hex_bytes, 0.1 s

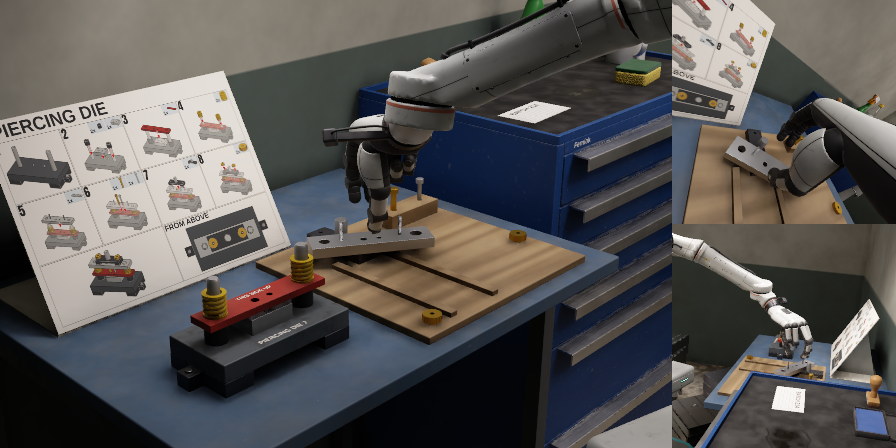R 43 546 1417, -5 97 26, -20 -26 94, 55, tips 21 29 176, 34 105 178, 9 105 178, -14 57 93, -31 56 84. Base. Camera 645, 0 38 93, 100 1 0

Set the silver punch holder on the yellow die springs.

7F97FB82080080080098F800800800800800800800800800800800800800800800800800800
